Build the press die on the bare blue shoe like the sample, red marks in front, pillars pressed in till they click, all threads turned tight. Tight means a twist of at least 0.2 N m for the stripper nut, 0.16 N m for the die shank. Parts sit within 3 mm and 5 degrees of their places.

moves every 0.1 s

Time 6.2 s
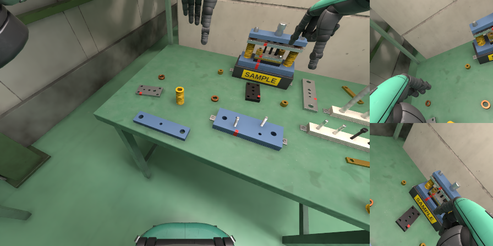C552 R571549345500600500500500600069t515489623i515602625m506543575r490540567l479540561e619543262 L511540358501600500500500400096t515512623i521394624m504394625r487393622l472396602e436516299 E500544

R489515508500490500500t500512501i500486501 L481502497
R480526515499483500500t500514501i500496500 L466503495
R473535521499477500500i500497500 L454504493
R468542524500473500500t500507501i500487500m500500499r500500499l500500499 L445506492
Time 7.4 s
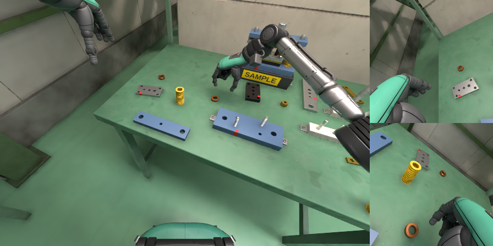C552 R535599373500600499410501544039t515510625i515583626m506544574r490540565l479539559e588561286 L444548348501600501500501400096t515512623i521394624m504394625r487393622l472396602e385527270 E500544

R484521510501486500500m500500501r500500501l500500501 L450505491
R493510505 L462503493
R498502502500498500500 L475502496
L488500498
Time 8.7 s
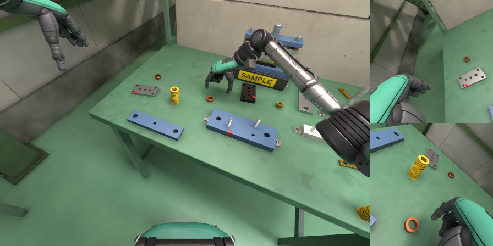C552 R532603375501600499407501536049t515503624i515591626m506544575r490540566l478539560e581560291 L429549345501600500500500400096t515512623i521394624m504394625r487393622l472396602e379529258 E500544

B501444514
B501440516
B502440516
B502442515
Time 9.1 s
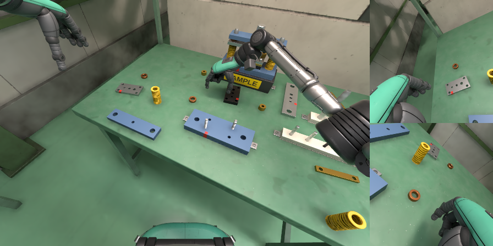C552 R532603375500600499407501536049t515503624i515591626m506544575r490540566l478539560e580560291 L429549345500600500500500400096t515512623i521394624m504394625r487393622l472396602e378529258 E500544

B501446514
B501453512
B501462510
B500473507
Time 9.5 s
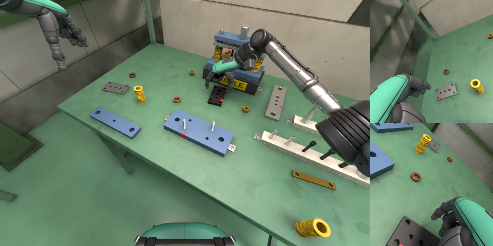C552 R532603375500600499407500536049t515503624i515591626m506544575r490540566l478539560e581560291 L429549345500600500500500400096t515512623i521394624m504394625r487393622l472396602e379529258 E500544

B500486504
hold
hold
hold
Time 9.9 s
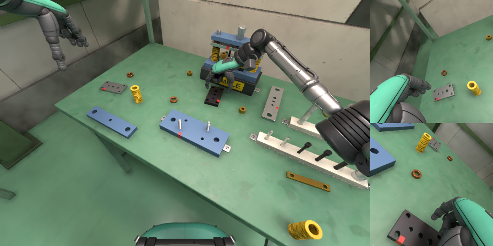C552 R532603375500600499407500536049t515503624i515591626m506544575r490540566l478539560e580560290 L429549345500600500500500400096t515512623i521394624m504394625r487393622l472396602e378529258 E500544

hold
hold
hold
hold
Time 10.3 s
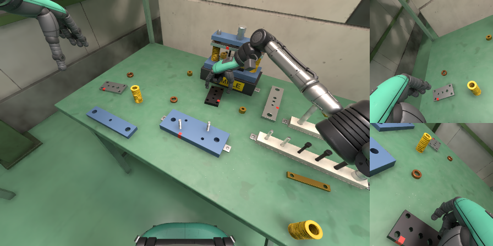C552 R532603375500600499407500536049t515503624i515591626m506544575r490540566l478539560e580560290 L429549345500600500500500400096t515512623i521394624m504394625r487393622l472396602e378529258 E500544

hold
hold
hold
R497505500
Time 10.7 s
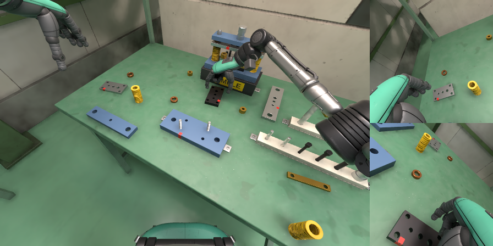C552 R532603375500600499407501536049t515503624i515591626m506544575r490540566l478539560e580560290 L429549345500600500500500400096t515512623i521394624m504394625r487393622l472396602e378529258 E500544

R493512500501500500500
R494520500
R498522500
R500516500
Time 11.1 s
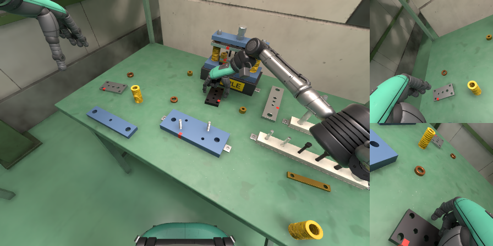C552 R530610375500600500407500536049t515503624i515591626m506544575r490540566l478539560e578563290 L429549345500600500500500400096t515512623i521394624m504394625r487393622l472396602e378529258 E500544

hold
hold
hold
Rt500503500i500499500
Rt500505500i500497500
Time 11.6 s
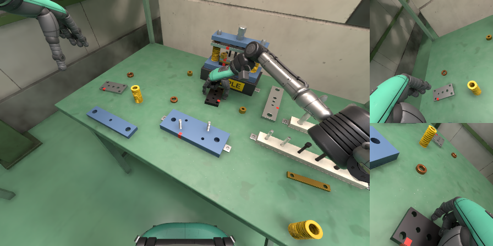C552 R530611376500600500407500536048t515504624i515590626m506544575r490540566l478539560e578563290 L429549345500600500500500400096t515512623i521394624m504394625r487393622l472396602e378529258 E500544

Rt500505500i500497500
Rt500505500i500496500
Rt500504500i500496500
Rt500499500
Ri500495500
hold
Ri500495500
Ri500495500
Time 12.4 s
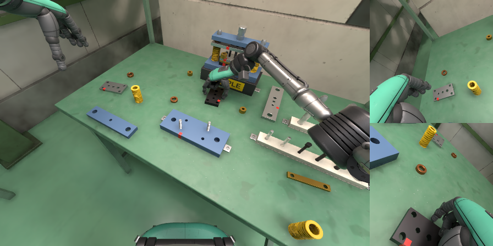C552 R530611376500600501407500536043t515507624i515586625m506544575r490540566l478539560e578563290 L429549345500600500500500400096t515512623i521394624m504394625r487393622l472396602e378529258 E500544

Ri500494500
hold
Ri500494500
hold
Ri500494500
hold
Ri501495500
Ri501495500
Ri501495500
hold
Ri500495500
hold
Rt500512500i501488499m500500498r500500499l501500499
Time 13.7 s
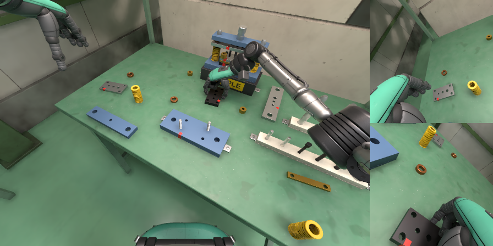C552 R530611376500600501407499536039t515507624i515579625m506544575r490540566l478539560e578563290 L429549345500600500500500400096t515512623i521394624m504394625r487393622l472396602e378529258 E500544

Rt501526497i503476495m500500497r500500497l501500497
R502500499t502536493i504466490m500500497
R502493499t502534493m500500497r500500497l501500497
R501484499500502500500t502535492i505465489m500500497r500500497l501500497
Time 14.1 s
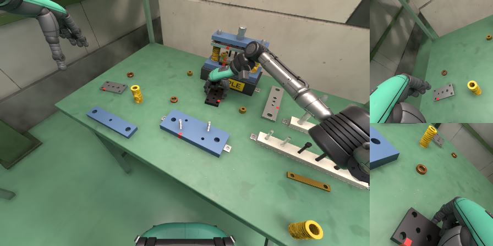C552 R530611375500600500407500536035t515511625i513577625m506544571r490540563l479539557e578563290 L429549345500600500500500400096t515512623i521394624m504394625r487393622l472396602e378529258 E500544

R496474493500512500500m500500497r500500497
R491469484500523500500m500500497r500500497l500500498
R487473473501531500500m500500497r500500497l500500498
R484476466501535500500
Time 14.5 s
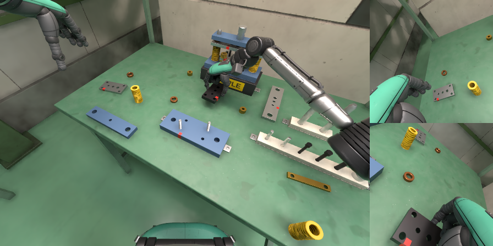C552 R527601369500600500421500561035t515511625i513577625m506544567r490540559l479539554e589565283 L429549345500600500500500400096t515512623i521394624m504394625r487393622l472396602e378529258 E500544

R481479462500536500500m500500497r500501498l500501498
R480481462500536500500
R480483462500536500500
R480483462500536501500m500501498r499501499l500501499
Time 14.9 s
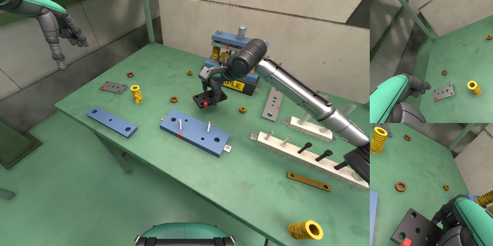C552 R520594353501600500463500593035t515511625i513577625m506544564r491541558l479540552e594568278 L429549345500600500500500400096t515512623i521394624m504394625r487393622l472396602e378529258 E500544

R481482462500536501500
R481483462499537500500e473506513
R481485463499537500500r500501499l500501500e465505516
R480487464499535500500e469487524
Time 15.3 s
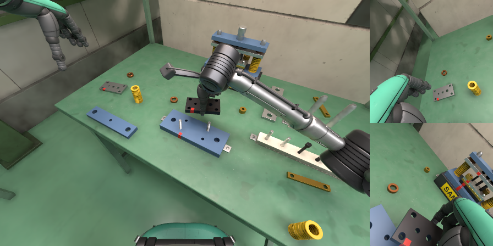C552 R512589337499600501516500599035t515511625i513577625m506545563r490541557l478541551e584572282 L429549345500600500500500400096t515512623i521394624m504394625r487393622l472396602e378529258 E500544

R483496471499531499500e484457532
R490505482500526499500e493442531
R498509492499516499500e497459518
R501509497e499482507
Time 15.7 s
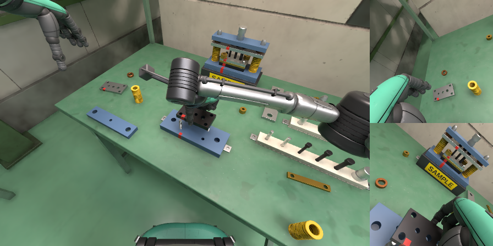C552 R508591328500600501550499586035t515511625i513577625m506545563r490542556l478542551e580555293 L429549345500600500500500400096t515512623i521394624m504394625r487393622l472396602e378529258 E500544

R500505499e500494502
hold
R500497499500500500500
R500497499
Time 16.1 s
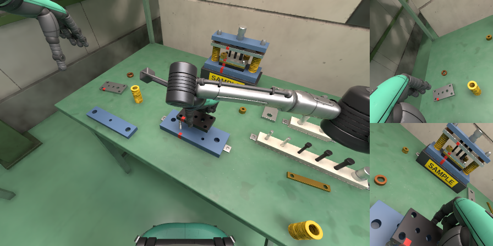C552 R508593328500600500551500586035t515511625i513577625m506545563r490542556l478542551e580553293 L429549345500600500500500400096t515512623i521394624m504394625r487393622l472396602e378529258 E500544

hold
R499499500500499501500
R499500499501498502500e504495500
R499501498501498502500e505492501
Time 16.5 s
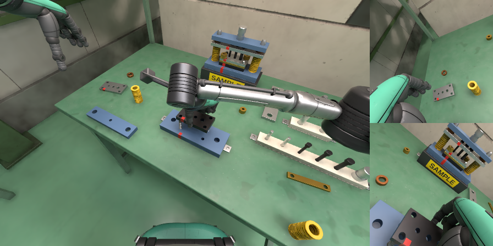C552 R508593328499600500550500587035t515511625i513577625m506545563r490542556l478542551e580553293 L429549345500600500500500400096t515512623i521394624m504394625r487393622l472396602e378529258 E500544

R499501498501498502500e505494500
R499502499e503497500
R500503500t501535492i506465489r500501499e501499500
R500504500e500500500
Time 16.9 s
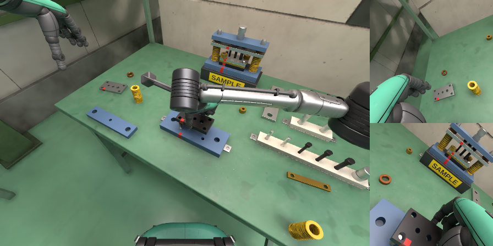C552 R507595328497600501548500588035t515511625i513577625m506545563r490542556l478542551e582551293 L429549345500600500500500400096t515512623i521394624m504394625r487393622l472396602e378529258 E500544

R500503500
R500503499
R500503499
R500504499
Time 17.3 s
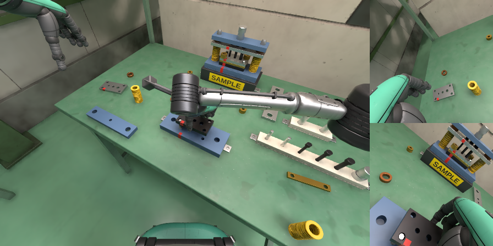C552 R507598328497600501548500588035t515511625i514577625m506545563r490543556l478542551e582552293 L429549345500600500500500400096t515512623i521394624m504394625r487393622l472396602e378529258 E500544

R500503499
R500503499
R500503500
R500504500
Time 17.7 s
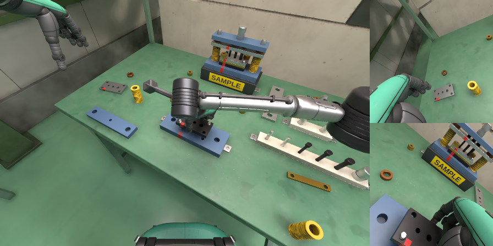C552 R507600328497600501548501587035t515511625i514577625m506545563r490543556l478542551e582553292 L429549345500600500500500400096t515512623i521394624m504394625r487393622l472396602e378529258 E500544

R500504499
R500503499
R500504500
R500504500
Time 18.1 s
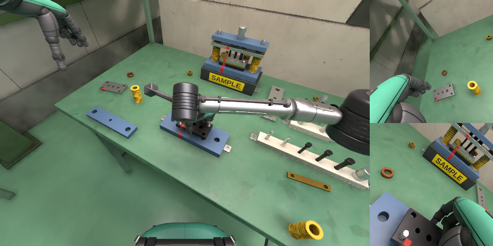C552 R507603328497600501548501588035t515511625i514577625m506545563r490543556l478542551e582554292 L429549345500600500500500400096t515512623i521394624m504394625r487393622l472396602e378529258 E500544

R500503499
R500503499
R500503500
R500503500
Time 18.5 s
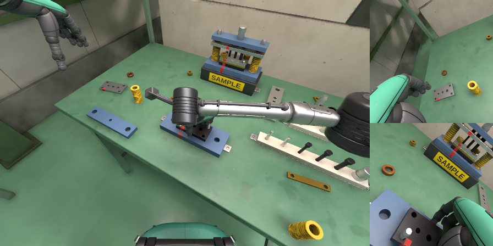C552 R507605327497600501548501588035t515511625i514577625m506545563r490543556l478542551e582555292 L429549345500600500500500400096t515512623i521394624m504394625r487393622l472396602e378529258 E500544

R500503499
hold
hold
R500502500t501527495i504473493
R500501500t500509499i501490499
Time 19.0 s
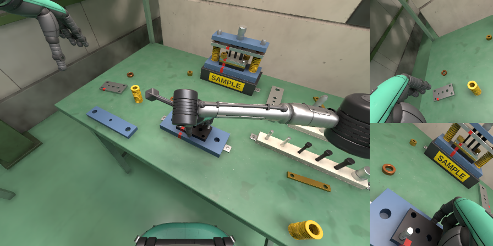C552 R507606328497600501549500587036t515510624i515577625m506545563r490543556l478542551e582556292 L429549345500600500500500400096t515512623i521394624m504394625r487393622l472396602e378529258 E500544

Rt500499500i500501500
R500500499t500499500i500501500
Rt500499500i500502500
R500497500t500499500i500502500
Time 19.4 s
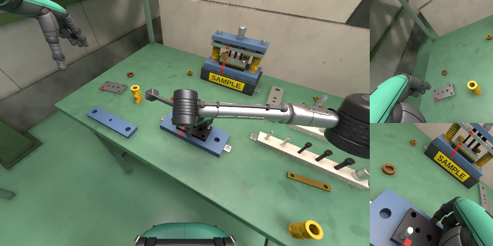C552 R507606328497600501548500588039t515508624i514580625m506545563r490543556l478542551e582556292 L429549345500600500500500400096t515512623i521394624m504394625r487393622l472396602e378529258 E500544

R500487500t500496500i500505500m500500502r500499501l500499501
R500476500t500494500i500509500m500499506r500499502l500500503
R500473500t500496500m500498507r500498506l500499504e501486504
R500475500i501504500m500499507r500499504l501497504e501482505
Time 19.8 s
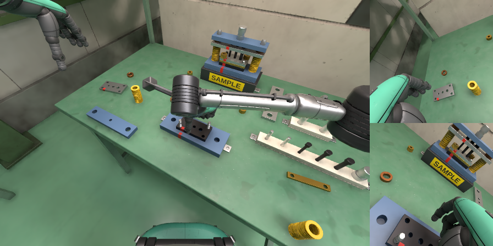C552 R507597328497600501548500588048t515503624i514589625m506543569r490541560l478541555e582553293 L429549345500600500500500400096t515512623i521394624m504394625r487393622l472396602e378529258 E500544

R500484500t501500500m500500505l501498504e501487504
Rt500501500m500501504r500500502l501499504e500495501
Rt500501500
Rr500500502
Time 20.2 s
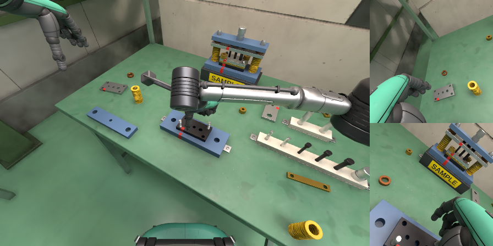C552 R507594328497600501548500588048t515504624i515589625m506544574r490541563l479539559e582549294 L429549345500600500500500400096t515512623i521394624m504394625r487393622l472396602e378529258 E500544

Rr500500502
Rt500499500i500503500r500500502
Rt500494500i500508500r500500502
Rt500488500i500513500r500500502
Rt500486499i500513499
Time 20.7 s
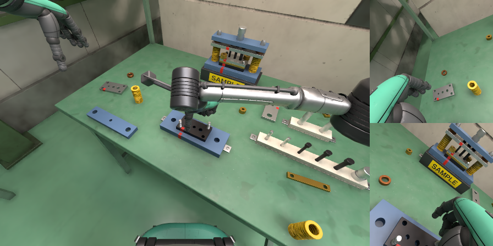C552 R507594328497600501548500588058t515497625i515598625m506544574r490541565l479539559e582549294 L429549345500600500500500400096t515512623i521394624m504394625r487393622l472396602e378529258 E500544

hold
hold
hold
hold
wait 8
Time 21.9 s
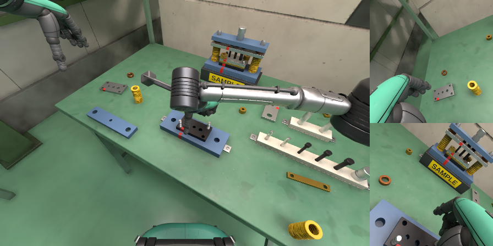C552 R507594328497600501548500588070t515488623i515604624m506544574r490541566l479539559e582549294 L429549345500600500500500400096t515512623i521394624m504394625r487393622l472396602e378529258 E500544

R504499499t500509501i500495501e504496500
R508499498500501500500t500514501i500490501e508492499
R513498498500502500500t500514499i500488501e511489498
R517498497500503500500t500511493i500492498e514491496
